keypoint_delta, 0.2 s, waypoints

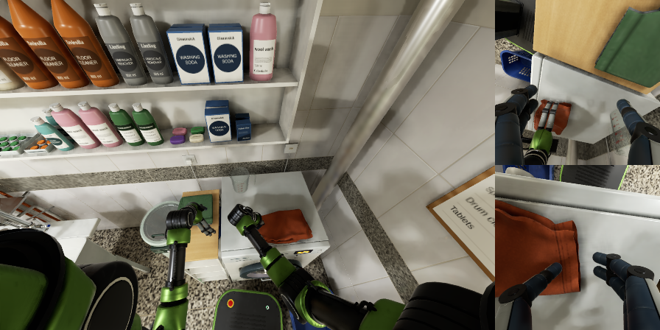R 28 906 340, 0 100 1, -95 0 -31, 45, tips 0 -32 145, 12 31 147, -12 31 147. L -194 788 341, 34 93 11, -38 3 92, 118, tips 0 69 146, 12 -67 147, -12 -67 147. Base. Head 5 48. Camera 1822, 0 75 67, 100 0 0

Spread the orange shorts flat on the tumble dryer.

R500517499501499500501499500t500499500i500500500m500500499 L475505508515506493522479481t500506500i500493499m500493499 B500500500
